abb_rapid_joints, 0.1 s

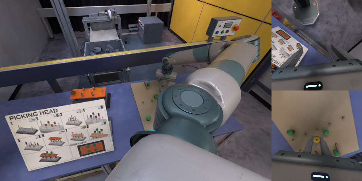R joints 89 111 -119 97 -94 61 -112, 221 -751 69, 0 0 -100, 99 15 0, 29. L joints 85 35 -63 120 -82 113 -95, 498 155 366, 0 0 -100, 0 100 0, 128. Torso joints 814. Base. Head -62 45. Camera 91 -75 722, 33 -63 -70, -89 -46 0
T_ROB_R: MoveAbsJ [89.5,111.4,-118.8,97.0,-93.8,60.6,-112.0], vmax, fine, tool0;
T_ROB_R: g_MoveTo 28.9;
T_ROB_L: MoveAbsJ [84.7,34.9,-62.9,119.5,-81.6,113.0,-94.7], vmax, fine, tool0;
T_ROB_L: g_MoveTo 128.0;
Set_torso [814.1];
Set_base [0.0,0.0,0.0];
Set_head [-62.4,44.6];

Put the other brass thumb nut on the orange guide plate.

T_ROB_R: MoveAbsJ [89.8,109.9,-113.5,101.1,-94.8,66.5,-110.9], vmax, fine, tool0;
T_ROB_R: g_MoveTo 19.1;
T_ROB_L: MoveAbsJ [84.6,34.9,-62.9,119.4,-81.7,113.0,-94.8], vmax, fine, tool0;
